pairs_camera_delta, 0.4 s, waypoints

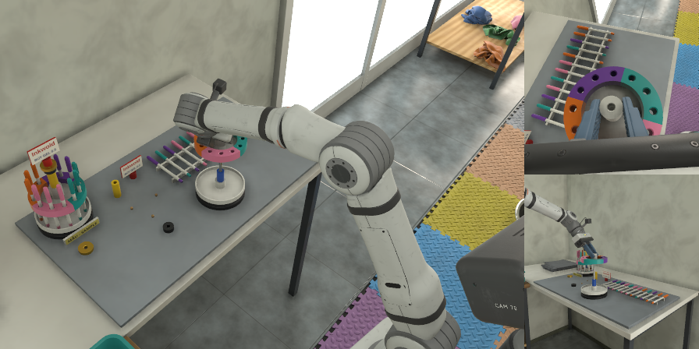R -103 -97 1245, 16 12 98, 94 28 -19, 28. Base. Camera 1033, 6 -71 -70

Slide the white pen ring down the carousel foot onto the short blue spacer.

position x=-5 y=+54 z=+54 grip=-4
